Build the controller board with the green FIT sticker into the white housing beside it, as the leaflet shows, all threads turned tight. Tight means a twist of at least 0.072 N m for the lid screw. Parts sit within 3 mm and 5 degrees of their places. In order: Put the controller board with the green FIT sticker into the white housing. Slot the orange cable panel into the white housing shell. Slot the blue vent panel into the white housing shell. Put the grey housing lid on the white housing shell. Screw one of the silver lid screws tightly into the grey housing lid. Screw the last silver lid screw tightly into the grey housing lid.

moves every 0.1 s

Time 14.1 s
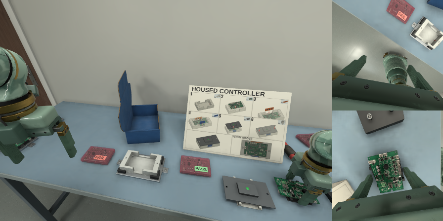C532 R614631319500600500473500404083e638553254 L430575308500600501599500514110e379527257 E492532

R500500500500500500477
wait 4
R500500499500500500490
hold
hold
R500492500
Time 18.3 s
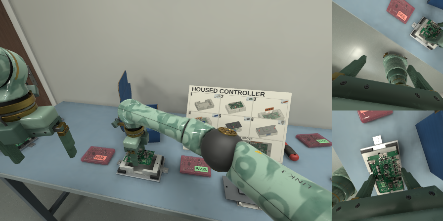C532 R474621347500600500519500598068e533564304 L430575309500600501599500514110e379527257 E492532

R502499500
hold
hold
hold
R503501498501500498500
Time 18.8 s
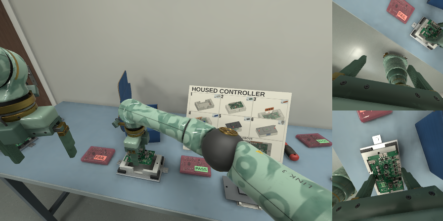C532 R474621347500600500520500598068e534564305 L430575309500600501599500514110e379527257 E492532

R505502495503500496500
R506502494504500496500
R505502494504500496500
R503501496
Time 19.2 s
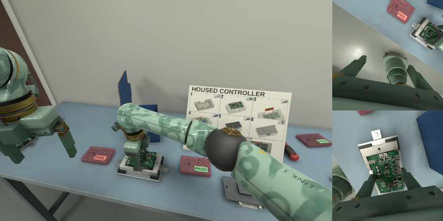C532 R477622345506600506519493598068e536565305 L430575309500600501599500514110e379527257 E492532

hold
R500503499
R500505499
R498503498
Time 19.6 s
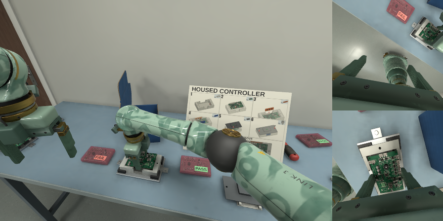C532 R477623344506600506519493598068e537566305 L430575309500600501599500514110e379527257 E492532

R496501497
R497502498498500502500
R499504499496500505500
R500505499496500506500
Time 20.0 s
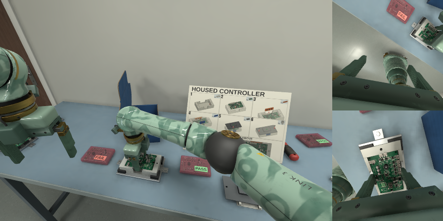C532 R476625344503600503520497598068e537567305 L430575309500600501599500514110e379527257 E492532

R500505500497500504500
R501504500498500502500
R501504499
R501505500
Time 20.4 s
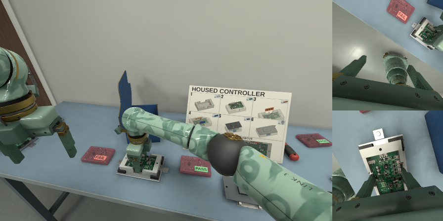C532 R476627344499600499520501598068e538569305 L430575309500600501599500514110e379527257 E492532

R500505500
R500504499
R500503499
R501502500
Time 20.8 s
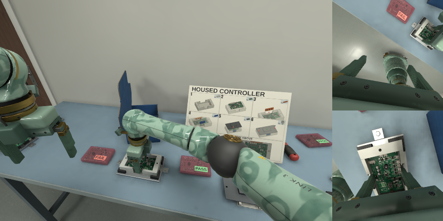C532 R476629344498600500520500598068e538570305 L430575309500600501599500514110e379527257 E492532

hold
hold
R501502500499500499514
hold
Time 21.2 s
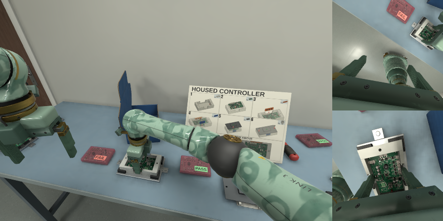C532 R476629344498600500520501598081e538570305 L430575309500600501599500514110e379527257 E492532

hold
R501502500500500499500
hold
hold
R501494499
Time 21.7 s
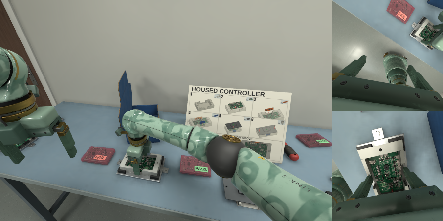C532 R476629344499600500520501598082e537570305 L430575309500600501599500514110e379527257 E492532

R501485499
R502472499
R505463498
R515458495
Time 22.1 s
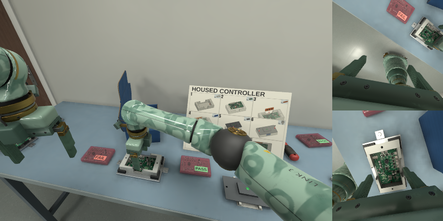C532 R477618344499600500520500598082e540565307 L430575309500600501599500514110e379527257 E492532

R525456490
R535455487e545473511
R542457484
R549464481
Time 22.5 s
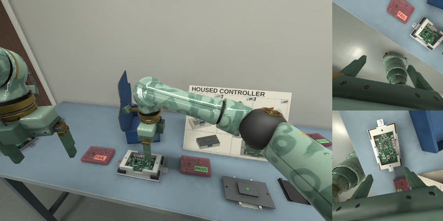C532 R491599338499600501519500598082e559554311 L430575309500600501599500514110e379527257 E492532

R555472479
R559483477
R561492476
R561498476
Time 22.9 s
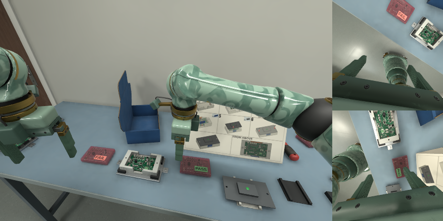C532 R517591329499600501519499598082e586548308 L430575309500600501599500514110e379527257 E492532

R561499476e559503475
R562499476
R563500476
R562501475
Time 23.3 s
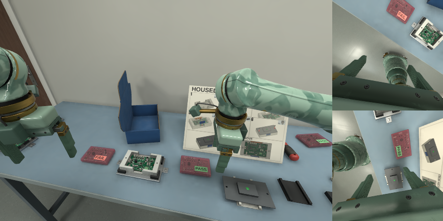C532 R543590319499600501519499598082e611549294 L430575309500600501599500514110e379527257 E492532

R562500475
R562500476
R562500476
R562500476
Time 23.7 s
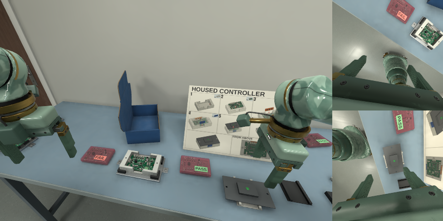C532 R570591308499600501519500598082e631549270 L430575309500600501599500514110e379527257 E492532

R562500476
R563500475
R561500476
R556500478
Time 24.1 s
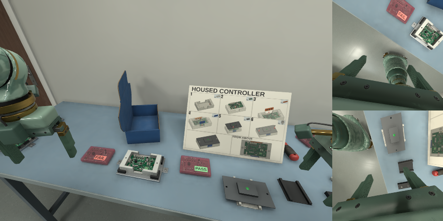C532 R597591298499600501519500598082e640547241 L430575309500600501599500514110e379527257 E492532

R549500480
R537500485e499501467
R524500491
R512500496
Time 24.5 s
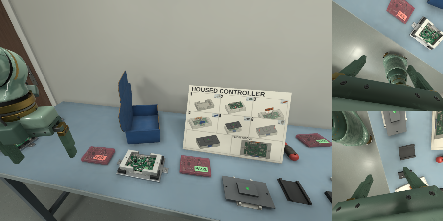C532 R613590292499600500519500598082e640546225 L430575309500600501599500514110e379527257 E492532

hold
hold
hold
hold
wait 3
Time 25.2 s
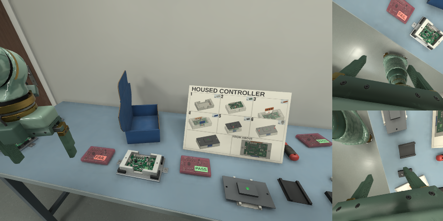C532 R614591292500600500519500598082e640546225 L430575309500600501599500514110e379527257 E492532

B500497503
B502489511
B504477523
B506466535
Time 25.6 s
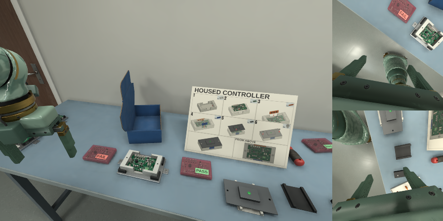C532 R614590292500600500519500598082e639546222 L430575309500600501599500514110e379527258 E492532

R502502501 L503499501 B507458544
B508452550
B509448553
B510449552
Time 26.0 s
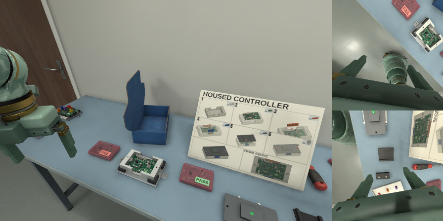C532 R614591292500600500519500598082e638546221 L430575309500600501599500514110e378527259 E492532

B509452549
B507458544
B505467535
B504477524
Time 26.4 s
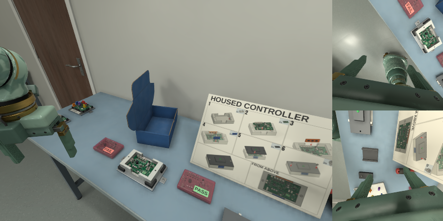C532 R614591292500600500519500598082e639546223 L430575309500600501599500514110e378527258 E492532

B502489511
hold
hold
hold
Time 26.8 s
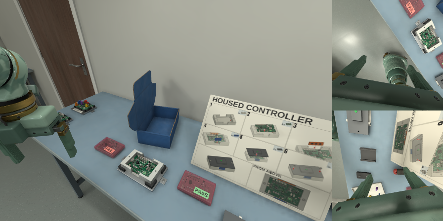C532 R614591292500600500519500598082e640546225 L430575309500600501599500514110e380527257 E492532

hold
hold
hold
hold
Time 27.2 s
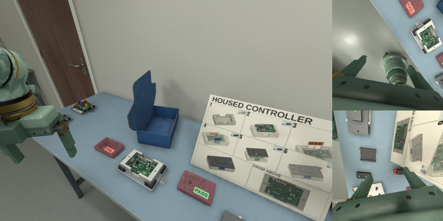C532 R614591292500600500519500598082e640546225 L430575309500600501599500514110e380527257 E492532

E488504
E461512
E430522
E406529
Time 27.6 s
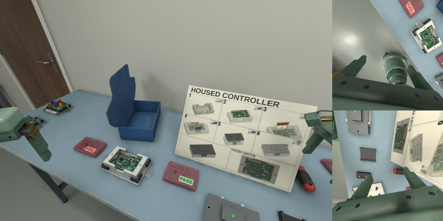C534 R604590307500600500506500600082e639545243 L419574298500600501596500527110e377526240 E484534

E401531
E417526
E449516
hold
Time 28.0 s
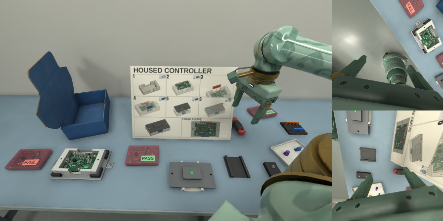C541 R567587339500600500468500595082e623543294 L399572263499600500579500561110e381524192 E462541

hold
hold
hold
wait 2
R506502502500501500497
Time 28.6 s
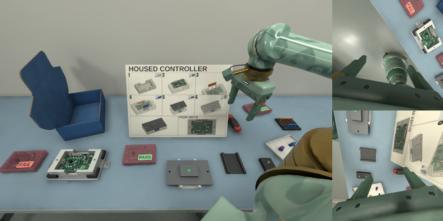C541 R565587341500600500467500594081e622542296 L398571261499600500578500563110e381523191 E461541

R515504504500502500500
R527507509500503500490
R539511513500504500478
R548514516500506500500e507507481
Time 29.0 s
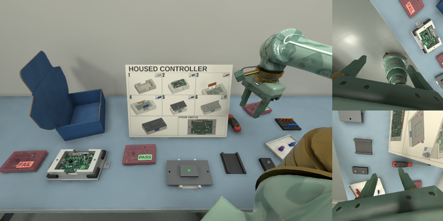C541 R579591345499600500472500596057e624543290 L398571261499600500578500563110e381523191 E461541

R553515518500507499487e506511484
R555516518500507499500e504511488
R556517518501507500490e502509493
R556516519501507499500e500509499
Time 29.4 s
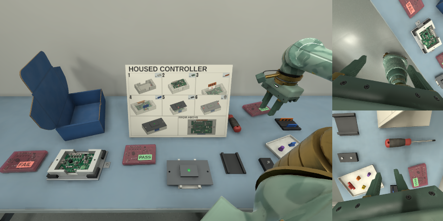C541 R603599354499600500483500598034e626548285 L398572261499600500578500563110e381524191 E461541

R556516519500507499493e498509505
R556516519500507499500e497507508
R555516519501507499500e495508513
R555516519501507499500
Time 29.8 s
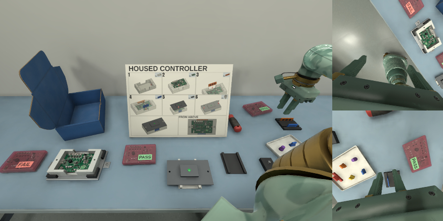C541 R628605362499600499493501600027e625550289 L399570261499600500578500563110e381523190 E461541

R554517519501506499500
R545518516501505499500
R535520512501505499500
R520518508
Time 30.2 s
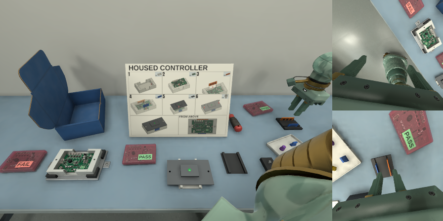C541 R646613368499600499501501600027e619551301 L399570260499600500578500563110e381523190 E461541

R507514504
R501507501
hold
R500500500500500499500
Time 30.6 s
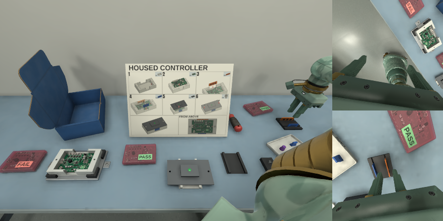C541 R647616369500600500501500600027e618551303 L399570260499600500578500563110e382523190 E461541

hold
R500500500500500500496
R499503500
R497506501500500500497
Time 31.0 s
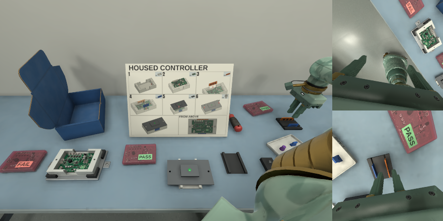C541 R646618369500600500501500600020e618551303 L399570260499600500578500563110e382523190 E461541

R496510501
R497513501
R499511501
R500508500
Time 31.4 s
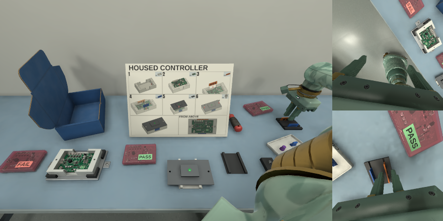C541 R645623369500600500501500600020e617552304 L399570260499600500578500562110e382523190 E461541

hold
hold
hold
R500500499500499500480
hold
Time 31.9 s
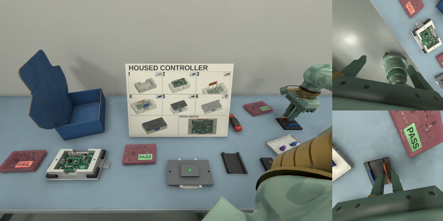C541 R645623369500600500500500600005e617552304 L399570260499600500578500563110e382523190 E461541

hold
hold
hold
hold
R500493500
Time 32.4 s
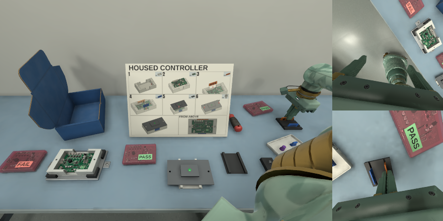C541 R645623369500600500500500600002e617552304 L399570260499600500578500563110e382523190 E461541

R499484500
R493476497
R485470493
R471470487
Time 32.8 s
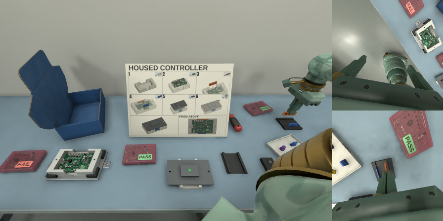C541 R640612367500600500500500600002e620550299 L399570260499600500578500563110e382523190 E461541

R457474482e514496469
R447478479e511497472
R443483478e508494477
R441489479e505494484
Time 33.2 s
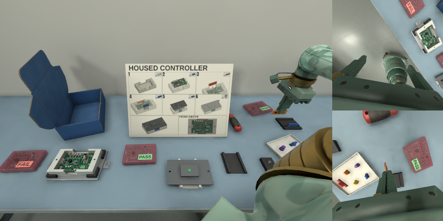C541 R617603359501600501500499600002e626549287 L399571261499600500578500563110e382523190 E461541

R440493480e503493490
R439496479500501501500e501493496
R439497480e499493503
R439497480e497494510
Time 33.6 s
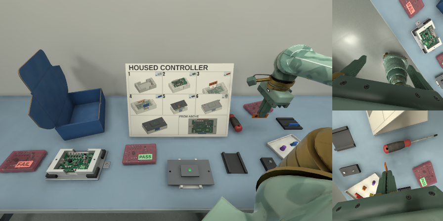C541 R591601350501600501501499600002e626545285 L399570260499600500578500563110e382523190 E461541

R439497479e495494516
R439496479e493495521
R438497479e489496528
R438497480e484499535
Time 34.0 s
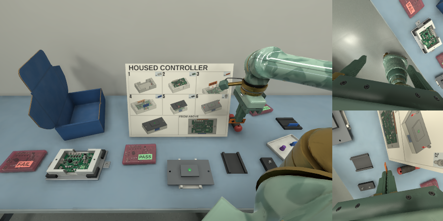C541 R565599341501600501501499600002e623543294 L399570260499600500578500563110e382523190 E461541

R438497480e480503540
R439496479
R439496478
R438497479
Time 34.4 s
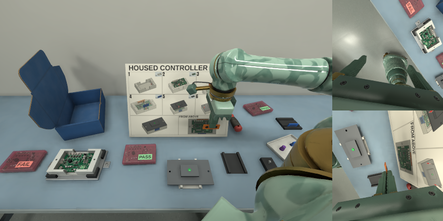C541 R539598332501600500501500600002e611544313 L399570260499600500578500563110e382523190 E461541

R438497479
R439496479500499502500
R439496479e439503539
R439497481
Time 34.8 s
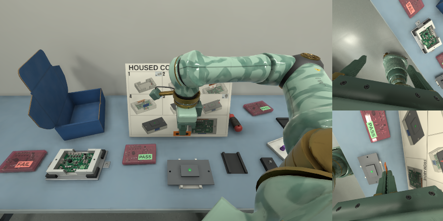C541 R512596323500600500500500600002e587547333 L399570260499600500578500563110e382522190 E461541

R439498484
R439499486
R438501488
R437503493
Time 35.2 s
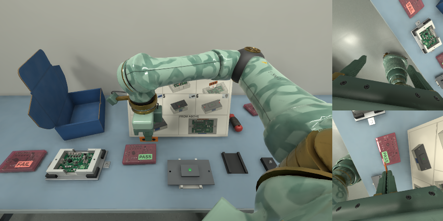C541 R485596317501600500500500600002e557546342 L399570260499600500578500563110e382522190 E461541

R437505496
R438506498
R438506500e443509487
R438507502
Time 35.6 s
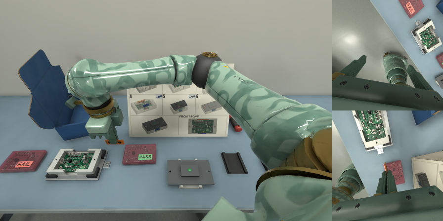C541 R457599317501600499500501600002e530549339 L399570260499600500578500563110e382523190 E461541

R438509504501500501500
R439512507
R441513510
R450516510
